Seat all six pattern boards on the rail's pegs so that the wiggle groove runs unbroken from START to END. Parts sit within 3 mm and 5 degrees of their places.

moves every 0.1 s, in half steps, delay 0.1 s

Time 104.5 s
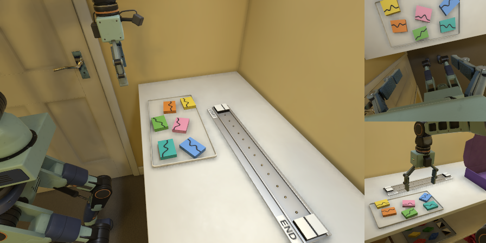C540 R448570398500600500526500403138e369481363

hold
B504498499
B513493498
B525486496
B536479494
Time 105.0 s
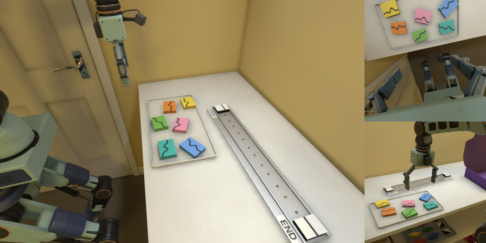C540 R451570397500600500526500403138e372481363

B545474493
B550471492
B552470492
B549471492
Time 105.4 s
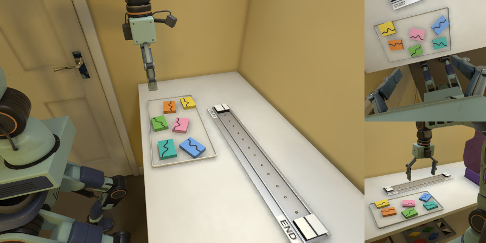C540 R475570388500600500523500403138e392481357

B545474493
B537479494
B526485495
B514491497
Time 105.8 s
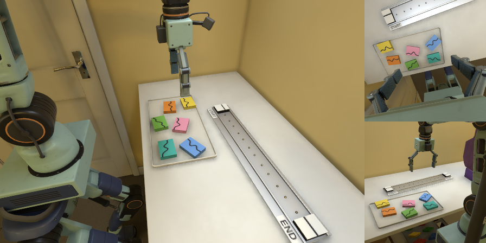C540 R498570380500600500521500402138e418481349

hold
hold
hold
hold
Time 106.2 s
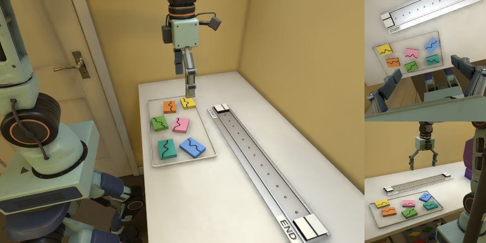C540 R499570379500600500521500402138e419481348

hold
hold
R497500508500494500497
R494502517500486500483
R485508540500470500500
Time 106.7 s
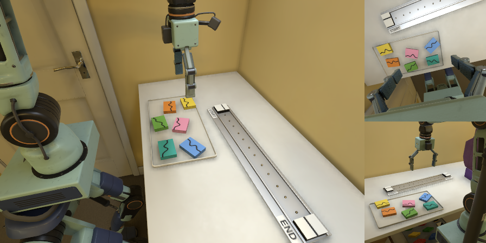C540 R498570380500600500524500403132e419481348

R478520562500454500478
R472542579500442500500
R470560584500438500474
R468570585500436500500
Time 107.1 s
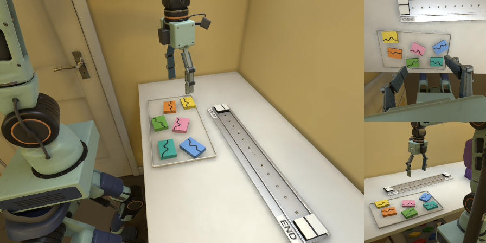C540 R494577394500600499558500418102e422482352

R468574585502434499478
R469576587502434499500
R471574586502436499500
R470574584503436501500
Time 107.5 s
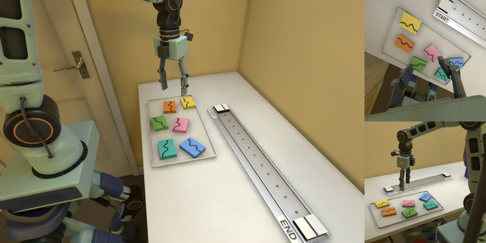C540 R488591411500600499587500451076e428484358

R469576582503438501500
R474574572502446499500
R481572556502458499500
R488562537502474499500
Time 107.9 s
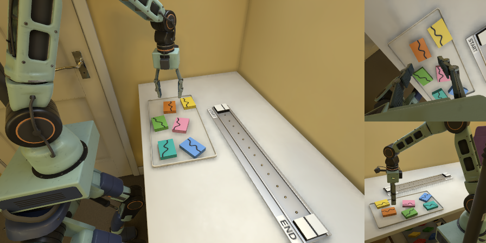C540 R481609430500600499600500499076e440492372

R496548517502488499500
R498530505502496499500
R500514500
hold
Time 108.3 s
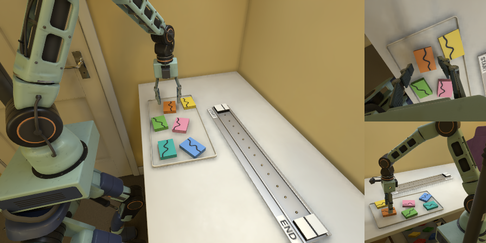C540 R480619434500600500600500508076e443495375

hold
R502500499
hold
R500502500
R500504500
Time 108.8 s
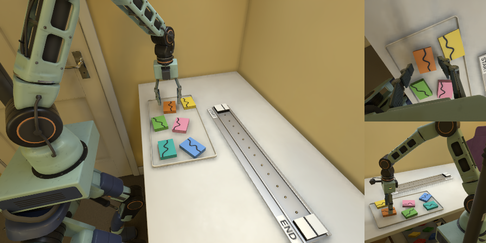C540 R480619434500600500600500507076e443495375

R500508500
R500510500
R500508500
R500508500
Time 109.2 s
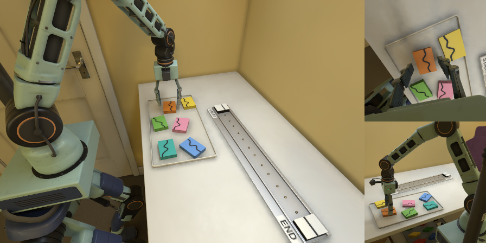C540 R480621434500600500600500507076e443495376

R500510500
R500510500
R500510500
R500510500
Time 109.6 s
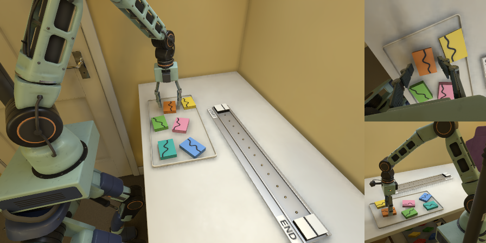C540 R480622434500600500600500507076e444496376

R500508500
R500504500
hold
R500500500500500500472
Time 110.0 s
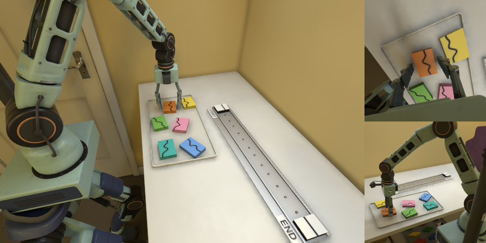C540 R480624434500600500600500507076e445497377

hold
hold
hold
hold
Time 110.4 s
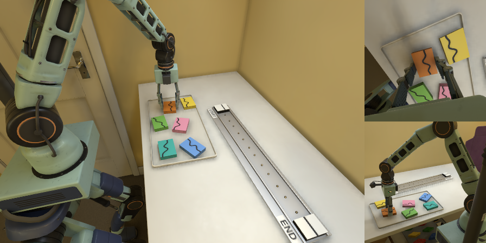C540 R480624434500600500600500507057e445497377

hold
hold
hold
R500488500
R500474500
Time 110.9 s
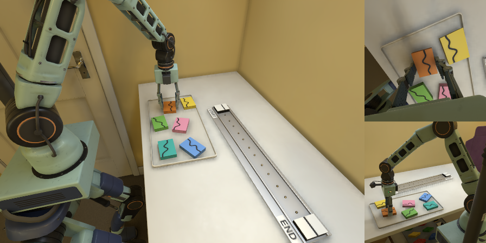C540 R480624434500600500600500507057e445497377

R502458499
R507450497
R528458489500496500500
R555474481500494500500
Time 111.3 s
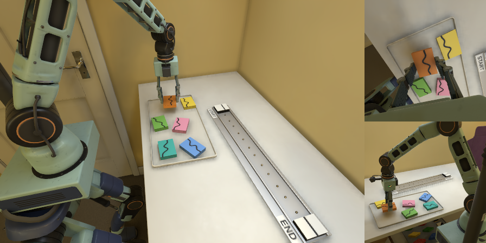C540 R481615433500600500600500508057e442494374

R584488473498494501500
R600498464498492501500
R609502461500490500500
R611500460502492499500
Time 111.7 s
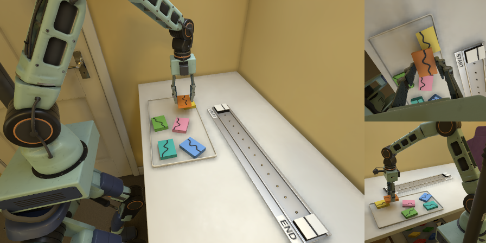C540 R503613425499600499599501515057e452498371

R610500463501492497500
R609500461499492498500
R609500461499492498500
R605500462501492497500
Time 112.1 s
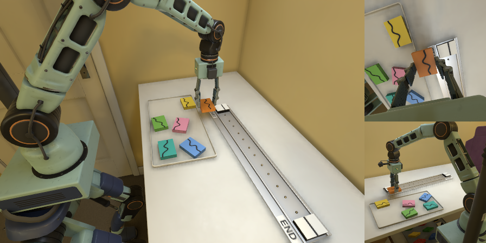C540 R524612417499600499598501520057e461504369

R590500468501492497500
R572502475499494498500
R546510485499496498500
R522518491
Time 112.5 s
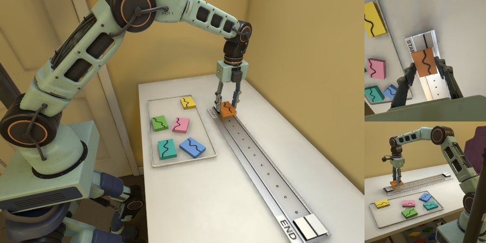C540 R543614410499600500597501525057e473516367

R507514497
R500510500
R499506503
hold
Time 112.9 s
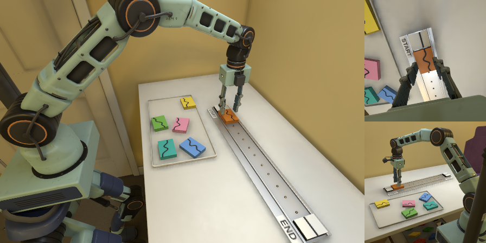C540 R544616410500600500597500526048e474516367

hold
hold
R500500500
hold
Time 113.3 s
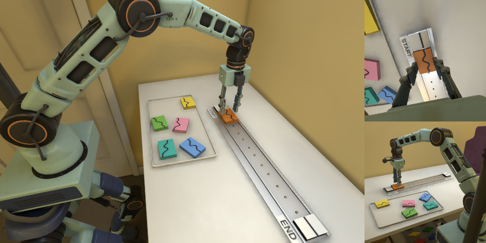C540 R544616410500600500597500526048e474517367

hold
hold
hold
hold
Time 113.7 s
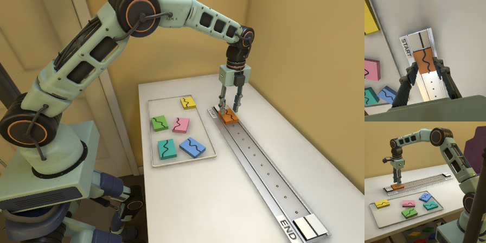C540 R544616410500600500597500526048e474517367

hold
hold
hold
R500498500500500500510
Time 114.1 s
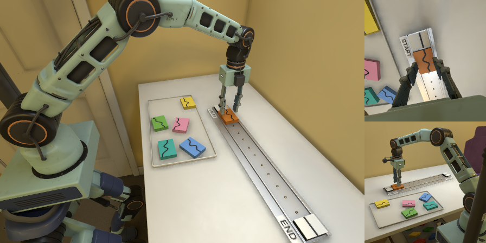C540 R544616410500600500597500526048e474517367

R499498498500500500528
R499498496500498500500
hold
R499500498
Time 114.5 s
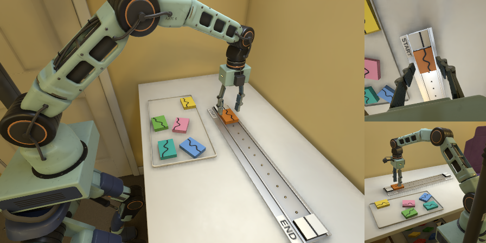C540 R544616410500600500596500526072e473516367

hold
hold
R500502500
R500506500
R499510498
